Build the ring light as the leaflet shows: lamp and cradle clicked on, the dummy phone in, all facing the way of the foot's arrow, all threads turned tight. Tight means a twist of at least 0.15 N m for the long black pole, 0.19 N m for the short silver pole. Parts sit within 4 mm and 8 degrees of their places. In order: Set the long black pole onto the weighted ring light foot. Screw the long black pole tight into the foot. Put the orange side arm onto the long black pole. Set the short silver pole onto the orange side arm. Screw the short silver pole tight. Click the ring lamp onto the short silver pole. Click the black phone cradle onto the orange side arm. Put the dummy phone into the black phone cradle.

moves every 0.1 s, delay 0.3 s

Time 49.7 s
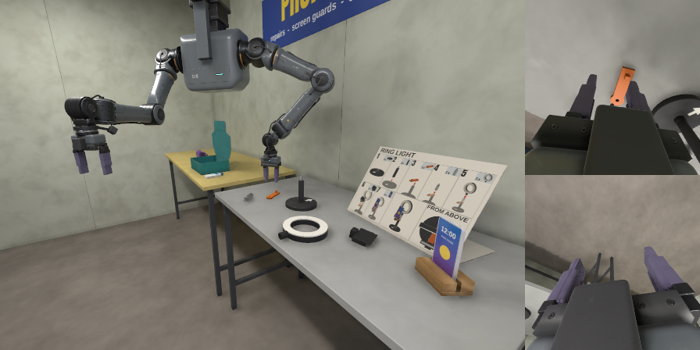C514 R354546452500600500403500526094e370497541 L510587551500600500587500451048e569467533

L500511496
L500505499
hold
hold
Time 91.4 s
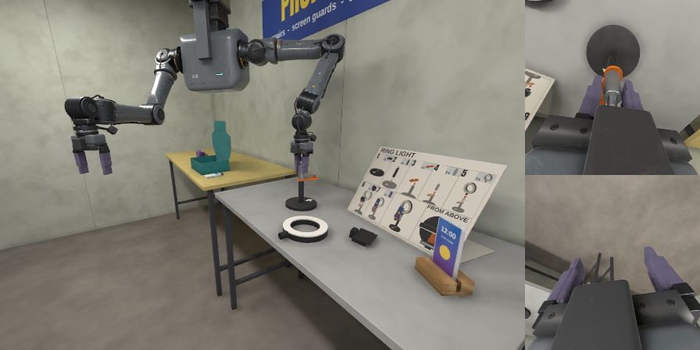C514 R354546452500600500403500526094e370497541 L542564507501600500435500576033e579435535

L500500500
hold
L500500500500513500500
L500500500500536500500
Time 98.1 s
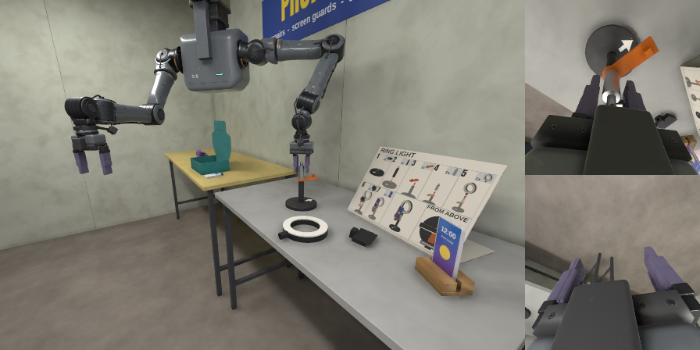C514 R354546452500600500403500526094e370497541 L542564507501600500596499471038e579435535

L500500501500443500500
L500500500500443500500
L500500500500442500500
L500500500500442500500
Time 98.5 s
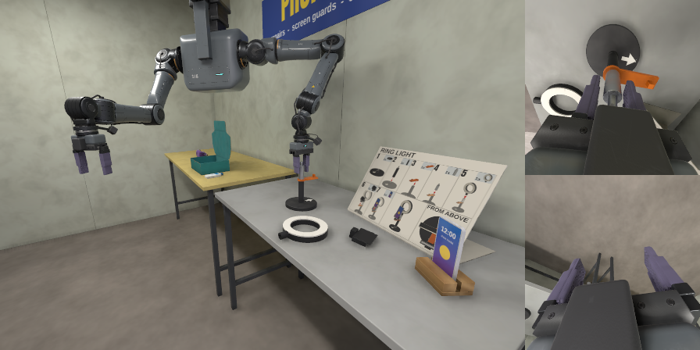C514 R354546452500600500403500526094e370497541 L542564507501600500583500556038e579435535

L500500500500442500500
L500500500499442500500
L500500500499443500500
L500500500500447501500
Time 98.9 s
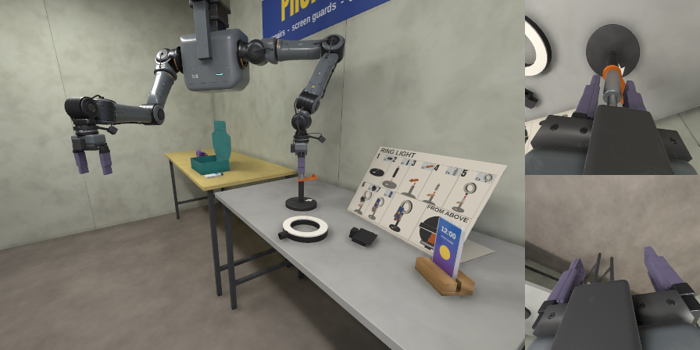C514 R354546452500600500403500526094e370497541 L542564507501600500509500600038e579435535

L500500500500467501500
L500500500500489500500
hold
L500500500500500500500
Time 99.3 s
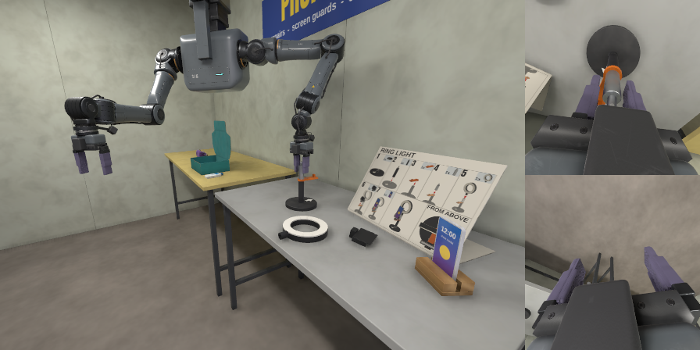C514 R354546452500600500403500526094e370497541 L542564507500600500430500571038e579435535

L500500500500500500479
hold
hold
hold
hold
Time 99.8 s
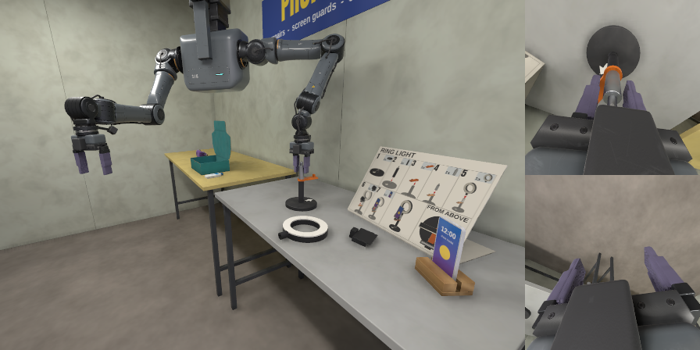C514 R354546452500600500403500526094e370497541 L542564507500600500423500564038e579435535

hold
L500500500500504500500
L500500500500524500492
L501500500500544500500
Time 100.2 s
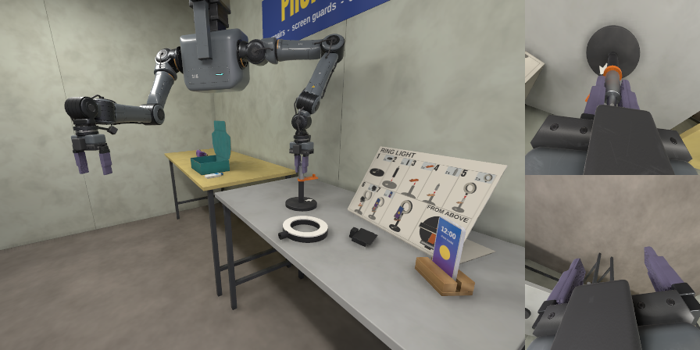C514 R354546452500600500403500526094e370497541 L542564507500600500423500564024e579435535

L501500500500553500500
L501500500500555499500
L501500500500555499500
L501500500500555499500
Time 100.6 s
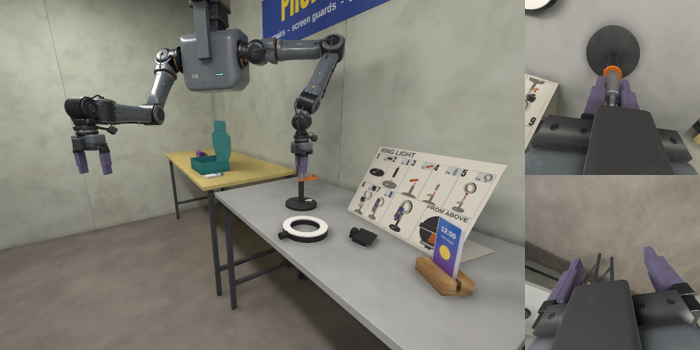C514 R354546452500600500403500526094e370497541 L542564507500600500460500591024e579435535

L501500500500555499500
L501500499500555499500
L501500499500555499500
L501500499500555499500
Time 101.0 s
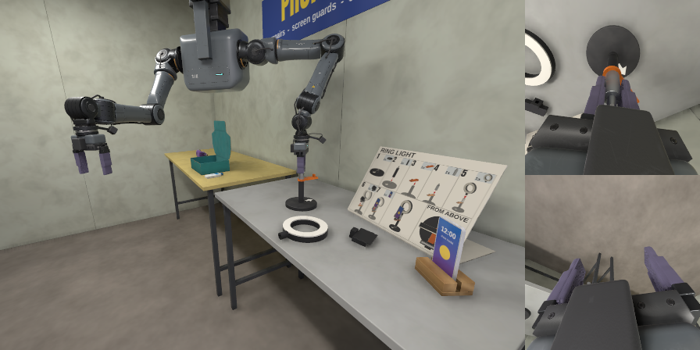C514 R354546452500600500403500526094e370497541 L542564507500600500542500591024e579435535

L501500499500555499500
L501500499500555499500
L500501499500555499500
L500501499500555499500
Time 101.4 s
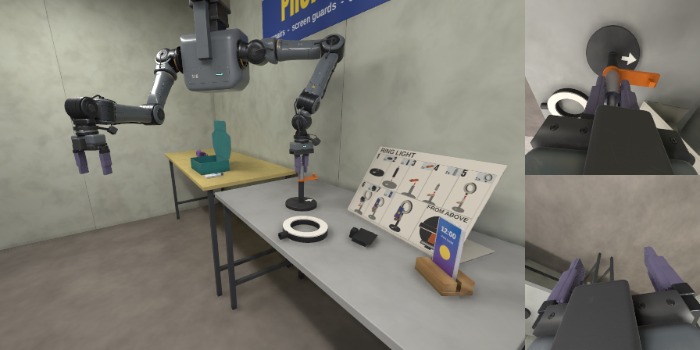C514 R354546452500600500403500526094e370497541 L542564507500600500596500528024e579435535

L500501499500555500500
L500502499500555500500
L500502499500556499500
L500503499500556500500
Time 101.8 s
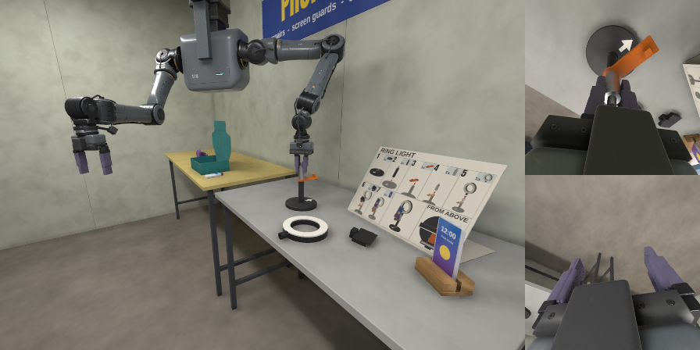C514 R354546452500600500403500526094e370497541 L542565507500600500585500447024e579435535

L500503499500556500500
L500503500500552500500
L500502500500532500500
L500502500500512500500
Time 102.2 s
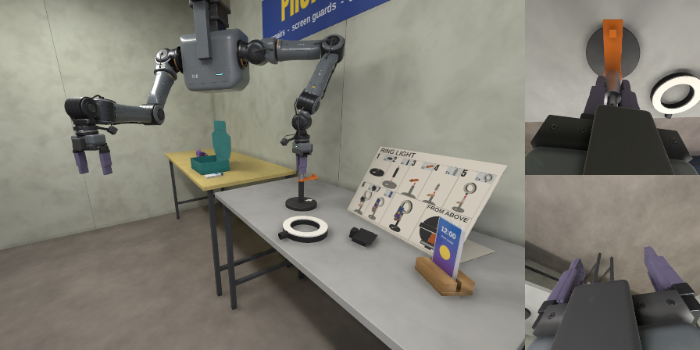C514 R354546452500600500403500526094e370497541 L542565507500600500516500401024e579436535

hold
hold
L500500500500500500510
L500498500500497500509
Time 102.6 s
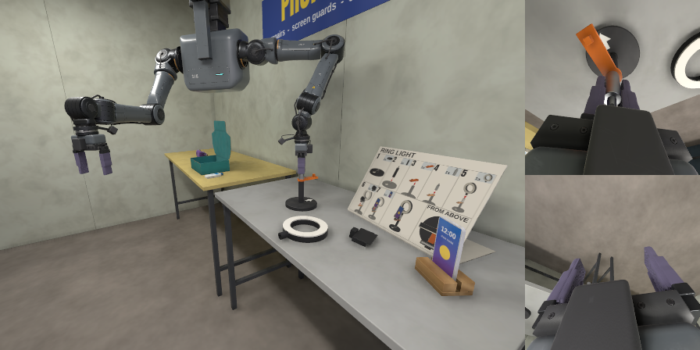C514 R354546452500600500403500526094e370497541 L542565507500600500477500403024e579436535

L500498500500482500500
L500498500500465500500
L499500500500458500500
L499500500500457500500
L500500500500457500500
